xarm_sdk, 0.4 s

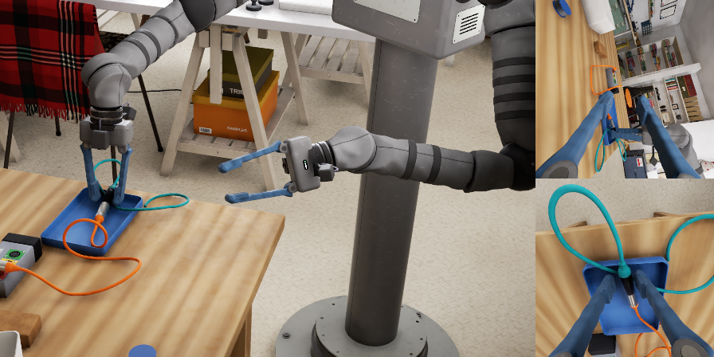R 711 -203 780, 15 11 -98, -57 82 0, 33. L 634 93 916, 90 -42 -13, -8 -45 89, 40. Camera 1504 1046 1689, -61 -60 -51, -72 70 4
right.set_servo_cartesian([711.3, -203.4, 779.8, 179.9, 10.4, -145.1])
right.set_gripper_position(224)
left.set_servo_cartesian([634.5, 93.0, 915.9, 98.3, -25.7, 61.1])
left.set_gripper_position(275)

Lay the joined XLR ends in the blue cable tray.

right.set_servo_cartesian([708.8, -204.6, 835.2, 179.9, 10.4, -145.1])
right.set_gripper_position(258)
left.set_servo_cartesian([634.5, 93.0, 915.8, 98.3, -25.7, 61.1])
